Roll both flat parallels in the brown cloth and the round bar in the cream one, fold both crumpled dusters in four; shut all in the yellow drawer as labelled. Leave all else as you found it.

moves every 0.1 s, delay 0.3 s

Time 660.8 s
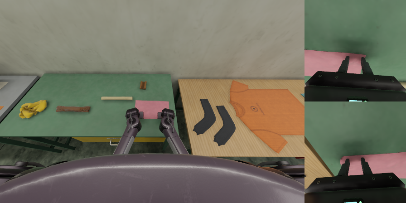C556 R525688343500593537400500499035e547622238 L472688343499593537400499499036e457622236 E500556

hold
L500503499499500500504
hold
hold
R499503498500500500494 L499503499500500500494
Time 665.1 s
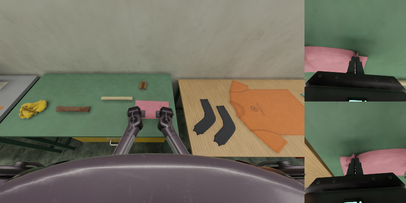C556 R522682346500592538400500500002e548622242 L475682347500593538400500499002e456623240 E500556

R500467525504500500500 L500467527504500500500
R500466524504499500500 L500466527505500500500
R500467525505499500500 L501467528505500500500
R500472526505500500500 L501472528505500500500
R501479527505500500500 L500479528505500500500
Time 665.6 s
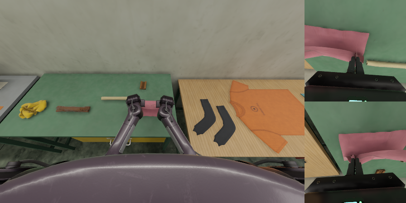C556 R522663361499590544400500499002e550621254 L475663363500590544400500499002e454621253 E500556

R500486527506500500500 L500486528506500500500
R500491527506500500500 L500491528506500500500
R500493527506500500500e494493517 L500493527506500500500
R500494526506500500500e499494517 L500494526506500500500e501493518
R500496522505500500500e502495515 L500496521504500500500
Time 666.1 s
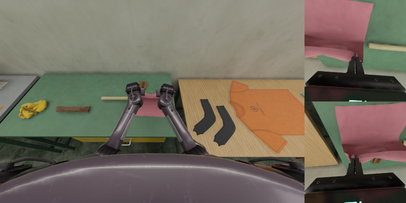C556 R522653376499585553400500499002e547618263 L474653379499585553400500499002e457618264 E500556

R500498516503500500500e503495513 L500498516503500500500
R500504509e501496508 L501504509
R501510503 L500509503e499498505
R501507500 L499507500e497499503
hold
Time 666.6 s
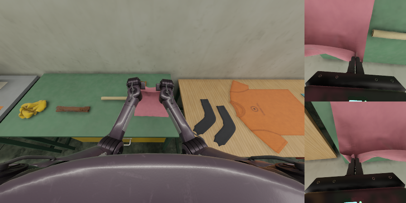C556 R521653387500581558400500499002e548616270 L475653390499581558400500499002e458615270 E500556

hold
hold
hold
hold
hold
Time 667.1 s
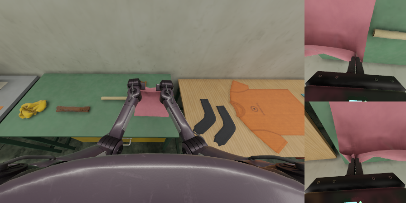C556 R522655388500581558400500499002e547616270 L474655390499581559400500499002e457615270 E500556

R500498498
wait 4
R500500484498500500500 L500500484497500500500
R500502469495500500500 L500502469494500500500
R501504464493500500500 L500503464494500500500
R500505467493500500500 L500505467494500500500
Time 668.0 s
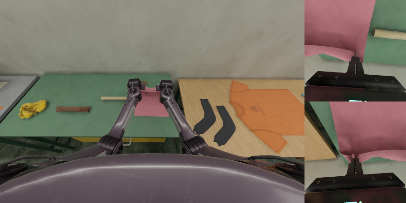C556 R522655387500581558400500499002e548617268 L474655390499581558400500499002e456616268 E500556

R500511471493500500500 L500511471493500500500
R500517474493500500500 L500517474493500500500
R500522477494500500500 L500523476494500501500
R500525477495500500500 L500524477495500500500
R500523478495500500500 L500523479495500500500
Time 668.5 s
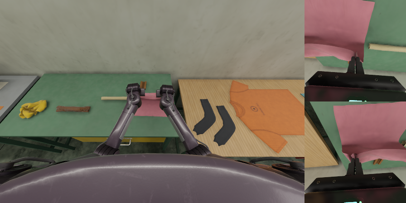C556 R522659370499588548400500499002e552620260 L475659373499588548400500499002e453620260 E500556

R500520480496500500500 L500520480496500500500
R500519483497500500500 L500519482496500500500
R500518485497500500500 L500518485
R500517486 L500517486499500500500
R500516486 L500516486
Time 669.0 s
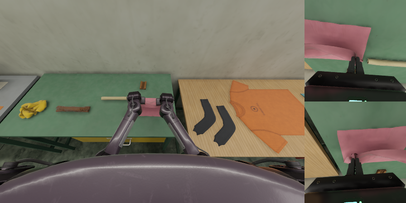C556 R522673358500592539400500500002e552622253 L475673361499592538400500499002e453621253 E500556

R500514487 L500515486
R500513487 L500513488
R500513489 L500512489
R500511491 L500511491
R500506495 L500507494
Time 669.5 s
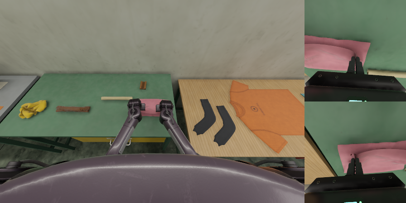C556 R522682351500593537400500500002e551623247 L475682354499593538400500499002e454622247 E500556

hold
hold
hold
R500499499
hold
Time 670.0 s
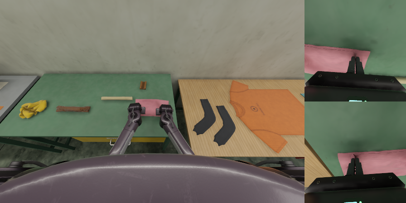C556 R522685349500593537400500500002e551623245 L475685351499593537400500499002e454623245 E500556

hold
R502501497 L498501497
R503502495 L497502495
R503502495 L496502495
R503501496 L496502495
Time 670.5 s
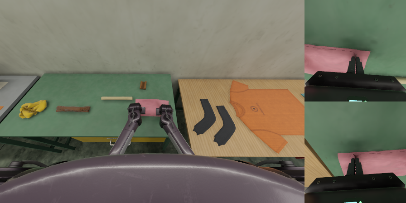C556 R522685348500593537400500500002e551623244 L474685351499593538400500499002e454623244 E500556

R502501497
hold
hold
hold
R504499499500500500512 L497500499500500500511
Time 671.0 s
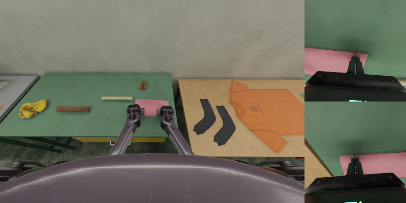C556 R523686347499593537400500499002e551623243 L473686350500593538400500499002e454623243 E500556

R506500499500500500525 L494500499500500500524
R507500499 L493500499
R506500499500500499538 L494500499500500501529
R503500499 L497500499
R501500499
R501499499 L499499499
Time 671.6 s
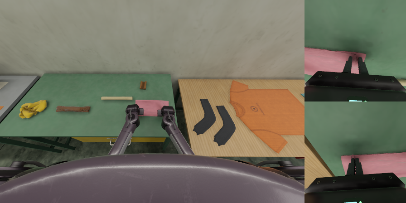C556 R525686347499593537400499499003e552623242 L471687350500593537400500499032e454623242 E500556

hold
R500496498 L500496499
R500492498 L500492498
R500485498 L500485498
R500479498 L500480497
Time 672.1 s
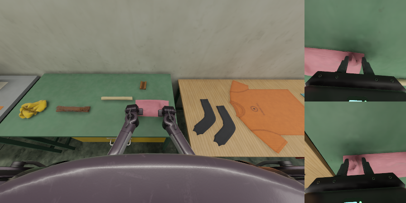C556 R526686347500593537400500499040e552623242 L470686350499593537400500499040e453623242 E500556

R500474497 L500474497
R500472497 L501472497
R500482498 L500482498
hold
hold
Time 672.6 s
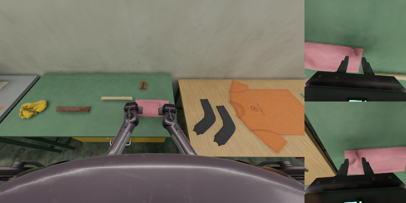C556 R526676346500593537400500499040e557623242 L470676349499593538400500499040e449623242 E500556

hold
R499503501500500500497 L502510499500500500497
R498506501500500500496 L503521499500500500496
R499507501 L503522499
R499508501 L503519499
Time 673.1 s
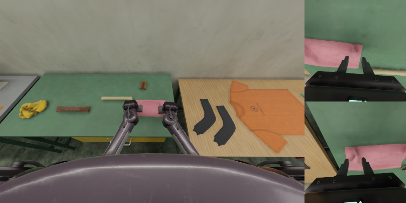C556 R526674346500593537400500499040e557623243 L471675349499593537400499499040e449623242 E500556

R499509500 L501515499500500500497
R500509499501500500497 L500512499
R500507499 L500509499501500500497
R500506498500500500497 L500506499
L500502498500500500497
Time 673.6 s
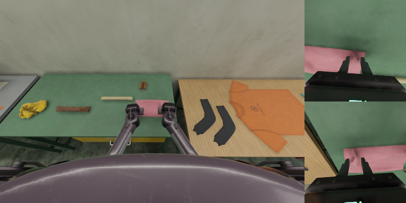C556 R525679347500593538400500499033e555623242 L472686349499593537400499499033e453623242 E500556

R500500499500500500497
L499500499500500500497
R500499499500500500497
L500500499500500500497
R500500499500500500497
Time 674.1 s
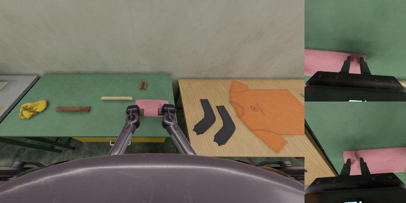C556 R525680347500593537400500499027e554623242 L472687349499593537400499499024e453623242 E500556

L500499499500500500497
R500499500500500500497
hold
R500499499500500500497
L499500499500500500497
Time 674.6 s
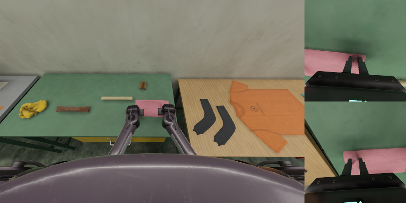C556 R525681347500593537400500499018e554623243 L472687349500593537400500499018e453623242 E500556

R500499499500500500497 L499500499500500500508
L500500499500500500497
hold
hold
L500499499500500500497
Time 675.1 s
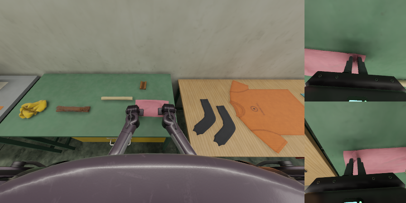C556 R525680347500593537400500499012e554623243 L472687349500593537400500499016e453623242 E500556

L500499499500499500494
L500500499500499500503
hold
hold
hold
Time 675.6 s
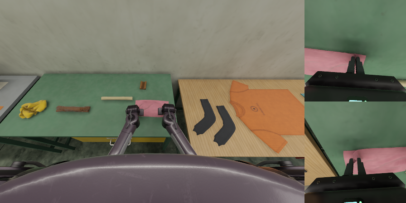C556 R525680347500593537400500499012e554623243 L472687349499593537400500499003e453623242 E500556

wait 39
L500499499500500500497
hold
hold
L500499499501500500508
hold
L500500499500500500497
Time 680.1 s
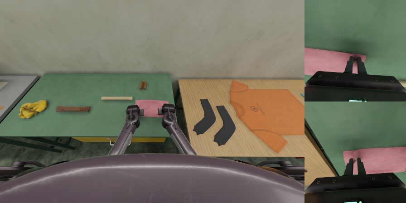C556 R525680347500593537400500499012e554623243 L472687349499593537400500499012e453623242 E500556

hold
L500499500500500500497
hold
L500499499500500500505
L500500499500500500497
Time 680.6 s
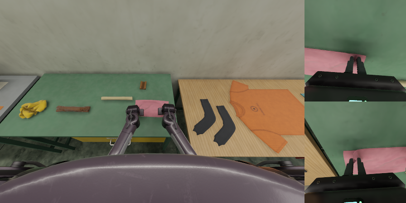C556 R525680347500593537400500499012e554623243 L472687349499593537400500499004e453623242 E500556

hold
L500499499500500500497
hold
hold
hold
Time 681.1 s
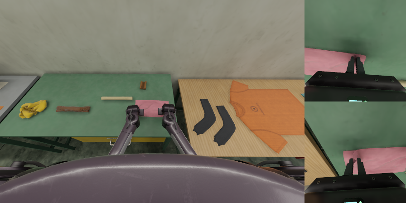C556 R525680347500593537400500499012e554623243 L472687349499593537400500499002e453623242 E500556

L499499499500500500508
hold
hold
hold
L501496499
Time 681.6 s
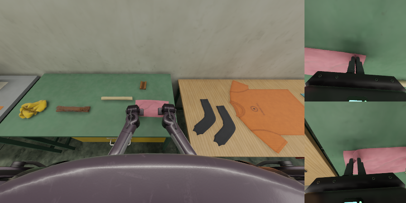C556 R525680347500593537400500499012e554623243 L472687349499593537400500499003e453623242 E500556

L501493499
L500492499
L500491499
L500491499
L500492499
L500495499
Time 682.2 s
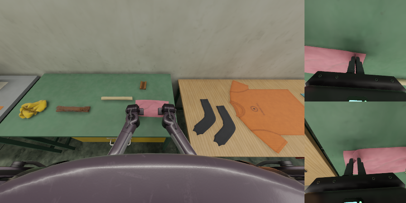C556 R525680347500593537400500499012e554623243 L472685349499593537400500499003e453623242 E500556

hold
hold
hold
L500502499
L500504499
L500505499
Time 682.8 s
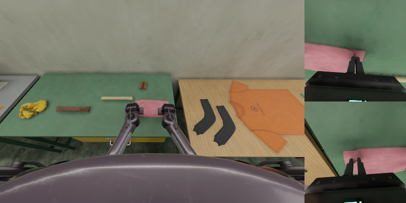C556 R525680347500593537400500499012e554623243 L472682349499593537400500499003e452623242 E500556

L500505499
L502504499
L505503499
L507503500
L509503500
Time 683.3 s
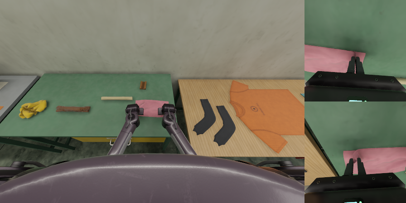C556 R525680347500593537400500499012e554623243 L472685349499593537400500499003e453623242 E500556

L509502500
L508501500
L509501499
L509500499
L506500499
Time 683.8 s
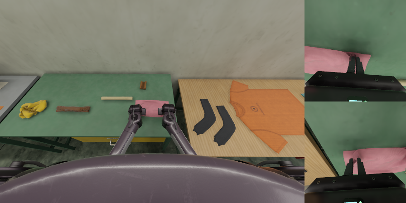C556 R525680347500593537400500499012e554623243 L476687349499593537400500499003e454623243 E500556

hold
hold
hold
L497496499503500500500
L494493499506500500500
L493492499507500500500
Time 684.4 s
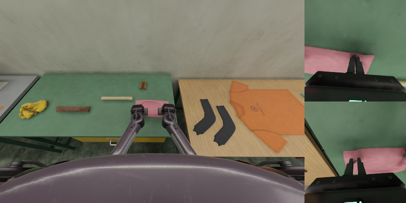C556 R525680347500593537400500499012e554623243 L479687349499593537400500499003e455623244 E500556

R499499498 L494493500507500500500
L495493500508500500500
L496492500510500500500
L497492501511500500500
L497493501510500500500
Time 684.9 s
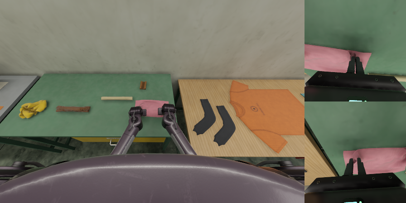C556 R525680347500593537400500499012e554623243 L476684350499588547400500499003e452623238 E500556

L497493501511500501500
L498493501512500501500
L498492500513500500500e498498486
L498491501514500500500
L499492501515500500500
